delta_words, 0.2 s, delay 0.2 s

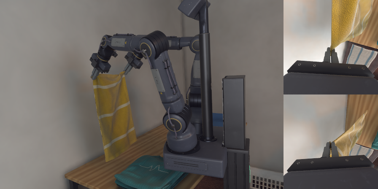R -109 61 1415, -64 73 26, 59 67 -45, 5. L -267 64 1205, -54 74 41, 59 67 -45, 3. Base. Camera 1404, -1 15 99, 100 8 0

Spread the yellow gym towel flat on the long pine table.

R right 6 away 9 open 2 L right 0 tipaway 0 close 2 B500500500
